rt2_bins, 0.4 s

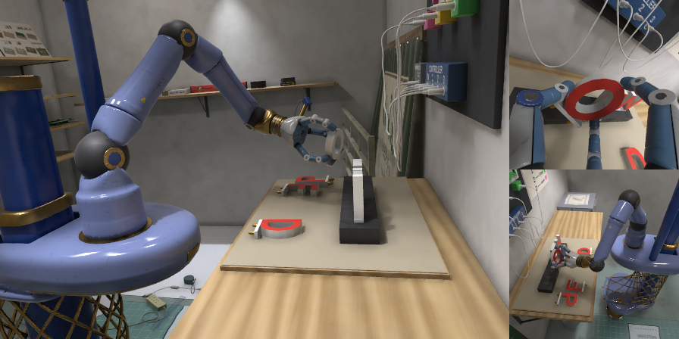R 504 345 179, 92 -29 -26, -30 -95 0, 75, tips 0 -41 147, 45 25 147, -37 22 147. Base. Camera 645 -701 379, -32 92 -24, 95 31 -9

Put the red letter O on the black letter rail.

0 145 166 108 49 114 191 148 128 128 128 128 128 128 128 128 128 128 128 128
